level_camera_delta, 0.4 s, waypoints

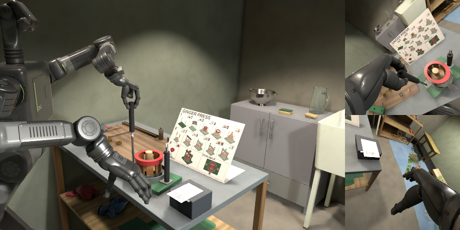R -126 444 703, 0 100 0, 100 0 -4, 96, tips 15 -12 123, 21 106 124, 4 106 125, -13 107 122, -28 104 102. L -178 307 1190, 3 100 -1, -78 2 -63, 14, tips 15 -31 124, 24 -60 125, 5 -60 125, -10 -43 56, -22 -42 51. Base. Camera 1434, 0 28 96, 100 -1 0

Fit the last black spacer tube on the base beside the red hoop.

R500500500t500500500 L500509499500500500486t501481493i498512495m501508496r500501500l501500500 B500500500
